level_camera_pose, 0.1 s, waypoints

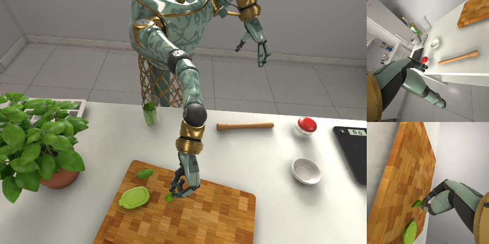R 7 529 178, -56 77 -31, 49 1 -87, 0, tips 14 32 103, 14 46 104, 5 37 55. L 242 414 595, 0 100 0, -68 0 74, 81, tips 13 10 103, 18 -89 104, 3 -89 105. Camera 1505, 5 80 60, 100 -6 0
R502632294444577469549501413000t500500500i500500500m500500500 L561604399500600500432500574081t500500500i500500500m500500500

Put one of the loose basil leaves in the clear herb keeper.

R502632294443576469550502414000t500501500i500498500m500500501 L560604399500600500432500574081
